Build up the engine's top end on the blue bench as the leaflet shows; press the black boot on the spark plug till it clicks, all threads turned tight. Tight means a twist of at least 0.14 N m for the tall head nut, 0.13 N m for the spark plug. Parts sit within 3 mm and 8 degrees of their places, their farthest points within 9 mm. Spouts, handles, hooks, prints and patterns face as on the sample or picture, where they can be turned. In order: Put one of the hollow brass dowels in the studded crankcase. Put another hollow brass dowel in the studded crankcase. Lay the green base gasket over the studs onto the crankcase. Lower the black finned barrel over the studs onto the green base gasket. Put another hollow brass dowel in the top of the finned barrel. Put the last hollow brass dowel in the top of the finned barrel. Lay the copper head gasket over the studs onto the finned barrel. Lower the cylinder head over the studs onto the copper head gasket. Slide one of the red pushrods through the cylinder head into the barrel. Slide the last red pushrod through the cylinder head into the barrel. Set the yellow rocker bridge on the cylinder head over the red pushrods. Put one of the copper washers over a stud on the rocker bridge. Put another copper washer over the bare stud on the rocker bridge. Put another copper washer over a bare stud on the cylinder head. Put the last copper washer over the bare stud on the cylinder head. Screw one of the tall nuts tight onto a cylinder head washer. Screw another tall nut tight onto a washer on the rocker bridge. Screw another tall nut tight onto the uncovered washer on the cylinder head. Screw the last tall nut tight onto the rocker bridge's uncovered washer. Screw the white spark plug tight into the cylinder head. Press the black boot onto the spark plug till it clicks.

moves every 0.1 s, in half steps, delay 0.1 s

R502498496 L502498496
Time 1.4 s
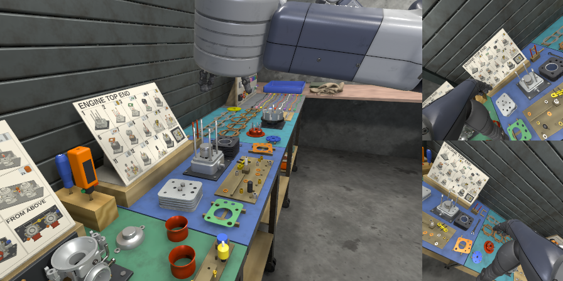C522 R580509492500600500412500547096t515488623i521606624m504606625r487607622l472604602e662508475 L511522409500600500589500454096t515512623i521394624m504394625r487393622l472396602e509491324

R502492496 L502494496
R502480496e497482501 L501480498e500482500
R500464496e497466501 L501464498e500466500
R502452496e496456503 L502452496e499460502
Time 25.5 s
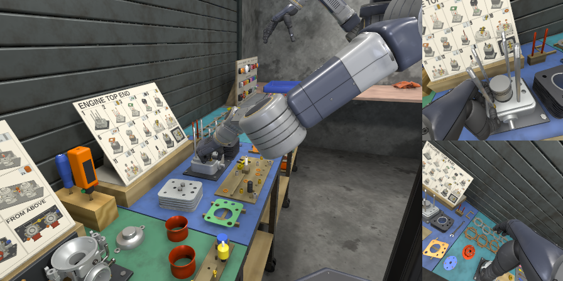C522 R575493531500600499409500541096t515488623i521606624m504606625r487607622l472604602e658492519 L497597449508594533597500476003t518466602i522441605m507455563r490457556l478458551e528531349

L499500497i499499501m500500501l500500501
Lt500501501m500500502r500500501l501500502
Lt499502502i498499501m500500505r500500503l501501504
Lm500500506r500500503
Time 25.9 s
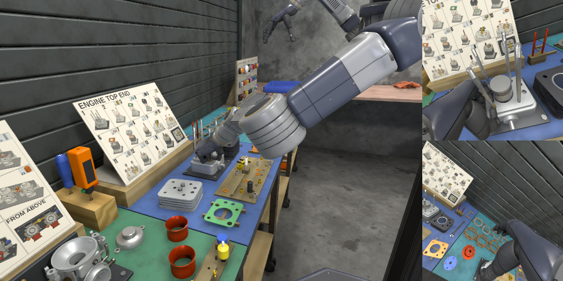C522 R575493531500600499409500541096t515488623i521606624m504606625r487607622l472604602e658492519 L496597449508594533597500476004t518466603i521439606m507456565r490458558l478459553e528530349

Li498498501m500500506r500499503l500501504
Lt500501501i498499500m500500505r500500502l500501504
Rm500499500 Lt500501501r500500502
Ri498500500m500485500r500492501l500499501 Li499499500r500500502
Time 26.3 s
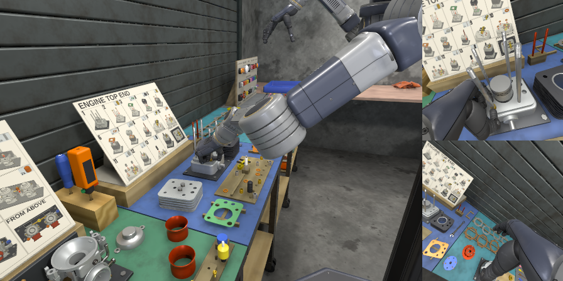C522 R575493531500600499409500541096t515488623i521606624m504606625r487607622l472604602e658492519 L496597449508594533597500476006t517468605i519438607m507456572r490457562l478461557e528530349

Ri496500500m500453485r500462496l502480507 Lr500500502
Ri495500500m501444465r502437471l505448499
Ri496500500m502456453r502445450l507437472 Lr500501501
Rm502481463r502471450l505456452
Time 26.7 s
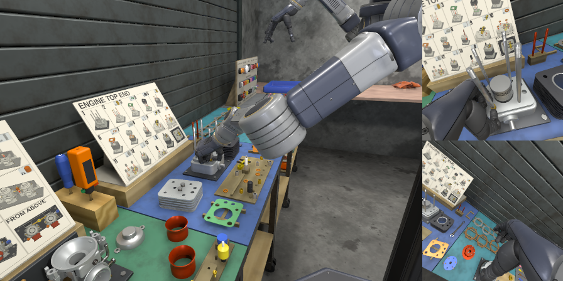C522 R575493531500600499409500541081t515488623i518606624m504563612r487569617l473583609e658492519 L496597449508594533597500476008t517469606i518437607m507456574r490458564l478461559e528530349

Rr501494474l502485459 Lr500501501
Rm501499493l500500480
Rr501500498 Lr500501501
R499508488t500508501i500487501r500501496l501500498 L502486496
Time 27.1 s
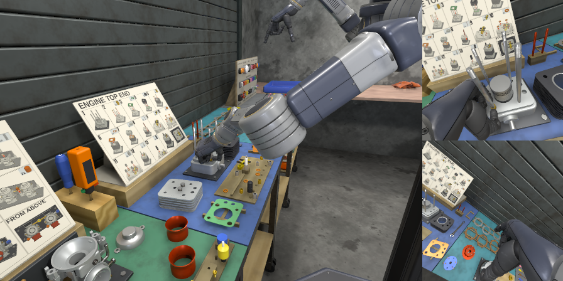C522 R575493531500600499409500541072t515488623i515605624m506544575r490540570l478539562e658492519 L496597449508594533597500476008t517469606i518437607m507456574r490459565l478461559e528530349

R493526477499498502500t500512501i500483499 L502462496r500501501
R487546463497494501500t500513501i500485496r500500498 L499442497
R480564448496492500500t500511498i500487486 L501428498e478466494
R477574440497492501500t500511492i501488485 L501420498e478462496
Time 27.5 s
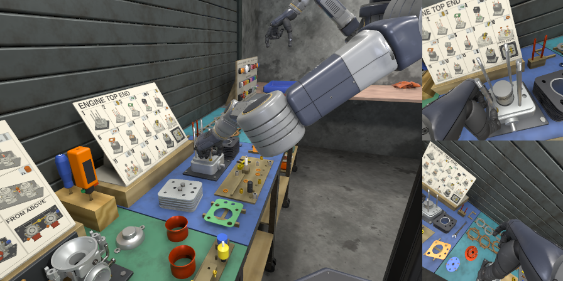C522 R573499527500600498408500539053t515499624i515589623m506544574r490540566l479539560e658496519 L496590449508594533597500476008t517469606i518437607m507456574r490460566l478461559e526528347

R477578438497492501500t501514483i501489488 L501420498e479462497
R477578438496492503500i501490495 L502420496e481462498
R477578438495492502500t501510489i501491498 L502420496e483462499
R478580439496492500500t501510496i501492500 L498424481499504502500e486464482
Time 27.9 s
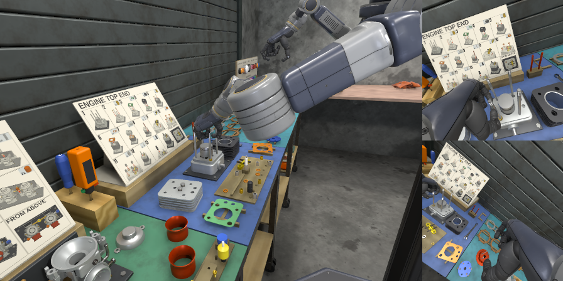C522 R568516514499600496406500533030t517515610i516574608m506544574r490540566l479539560e657509516 L496572449508594533597500476008t517469606i518437607m507456574r490460566l478461559e522520346

R477580438497492501500t501510499 L491434449497510501500e493466450
R477578438497492501500t501510499i501495500 L487446421497512501500e502468421
R477576438496492503500t499500500i500497499 L486454405496514503500e513470409
R477578438496492503500t500505497i502489495m500500498r500500498l500500498 L487460398495514502500e521470406
